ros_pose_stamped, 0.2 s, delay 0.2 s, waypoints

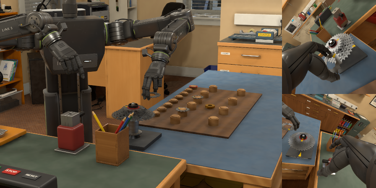R 573 -90 247, -11 27 -96, 92 39 0, 48, tips 12 -2 105, 12 80 105, 5 37 62, -8 34 55, -18 32 50. L 574 177 151, 1 -1 -100, -72 69 -1, 63, tips 12 -2 104, 20 -78 105, 5 -78 105, -8 -35 50, -18 -34 45. Base. Camera 1987 -366 557, -91 32 -26, 34 94 -1
right_pose: {position: {x: 0.5731, y: -0.0904, z: 0.2470}, orientation: {x: -0.547, y: -0.824, z: -0.082, w: 0.124}}
right_gripper: {position: 0.0479}
right_thumb: {thumb_x: 0.0124, thumb_y: -0.0021, thumb_z: 0.1048}
right_index: {index_x: 0.0124, index_y: 0.0802, index_z: 0.1053}
right_middle: {middle_x: 0.0053, middle_y: 0.0367, middle_z: 0.0621}
right_ring: {ring_x: -0.0079, ring_y: 0.0335, ring_z: 0.0553}
right_little: {little_x: -0.0176, little_y: 0.0325, little_z: 0.0498}
left_pose: {position: {x: 0.5737, y: 0.1772, z: 0.1507}, orientation: {x: -0.393, y: 0.919, z: -0.005, w: 0.001}}
left_gripper: {position: 0.0630}
left_thumb: {thumb_x: 0.0124, thumb_y: -0.0023, thumb_z: 0.1043}
left_index: {index_x: 0.0202, index_y: -0.0778, index_z: 0.1052}
left_middle: {middle_x: 0.0054, middle_y: -0.0779, middle_z: 0.1052}
left_ring: {ring_x: -0.0079, ring_y: -0.0345, ring_z: 0.0500}
left_little: {little_x: -0.0179, little_y: -0.0337, little_z: 0.0451}
base: {forward: 0.0000, left: 0.0000, turn_left: 0.000}

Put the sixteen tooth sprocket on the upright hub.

right_pose: {position: {x: 0.5729, y: -0.0902, z: 0.2471}, orientation: {x: -0.547, y: -0.824, z: -0.083, w: 0.124}}
right_thumb: {thumb_x: 0.0120, thumb_y: -0.0018, thumb_z: 0.1047}
right_index: {index_x: 0.0124, index_y: 0.0796, index_z: 0.1052}
right_middle: {middle_x: 0.0053, middle_y: 0.0367, middle_z: 0.0622}
right_ring: {ring_x: -0.0081, ring_y: 0.0336, ring_z: 0.0547}
right_little: {little_x: -0.0177, little_y: 0.0330, little_z: 0.0501}
left_pose: {position: {x: 0.5982, y: 0.1282, z: 0.1716}, orientation: {x: -0.227, y: 0.974, z: -0.009, w: 0.001}}
left_gripper: {position: 0.0487}
left_thumb: {thumb_x: 0.0129, thumb_y: -0.0080, thumb_z: 0.1047}
left_index: {index_x: 0.0199, index_y: -0.0746, index_z: 0.1054}
left_middle: {middle_x: 0.0054, middle_y: -0.0752, middle_z: 0.1052}
left_ring: {ring_x: -0.0080, ring_y: -0.0346, ring_z: 0.0499}
left_little: {little_x: -0.0173, little_y: -0.0327, little_z: 0.0463}
base: {forward: 0.0001, left: 0.0000, turn_left: -0.001}
